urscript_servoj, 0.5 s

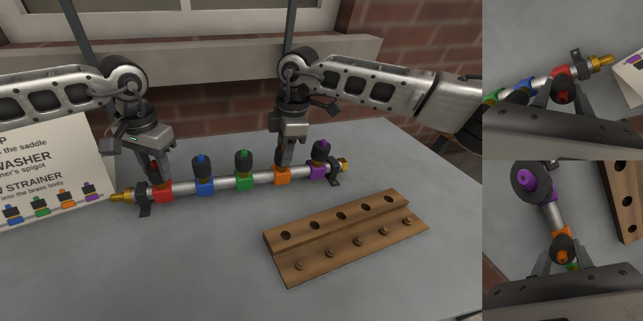R joints 90 29 -88 79 -91 91 140, 521 -142 918, 0 0 -100, -100 1 0, 40. L joints 93 36 -92 91 -88 89 -152, 485 156 918, 0 0 -100, 46 89 0, 40. Torso joints 367. Base. Camera 125 -7 1249, 76 -6 -65, -8 -100 0
servoj([1.5657, 0.5069, -1.5390, 1.3791, -1.5822, 1.5968, 2.4484]) # right
rq_move(163) # right
servoj([1.6155, 0.6263, -1.6111, 1.5867, -1.5350, 1.5558, -2.6560]) # left
rq_move(162) # left
set_torso([0.367])
set_base([0.000, 0.000, 0.0000])

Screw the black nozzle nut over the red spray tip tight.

servoj([1.5656, 0.5083, -1.5390, 1.3814, -1.5813, 1.5973, 2.4481]) # right
rq_move(58) # right
servoj([1.6151, 0.6252, -1.6110, 1.5853, -1.5348, 1.5561, -2.6702]) # left
rq_move(59) # left
set_base([0.000, 0.000, 0.0002])
